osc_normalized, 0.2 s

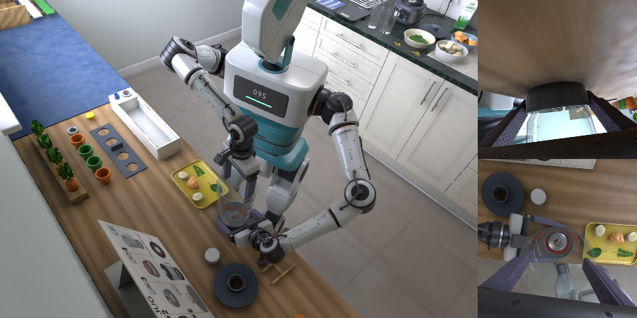R 399 77 1045, 0 0 -100, -41 -91 0, 105. L 398 75 873, -43 -75 -50, 87 -50 0, 112. Base. Camera 1007 376 1939, -60 -30 -75, -51 86 7

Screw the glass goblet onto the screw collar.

[0.002, 0.001, 0.001, 0.000, 0.000, 0.000, -0.48, 0.000, 0.000, 0.000, -0.001, -0.002, 0.008, -0.99, 0.000, 0.000, 0.000]
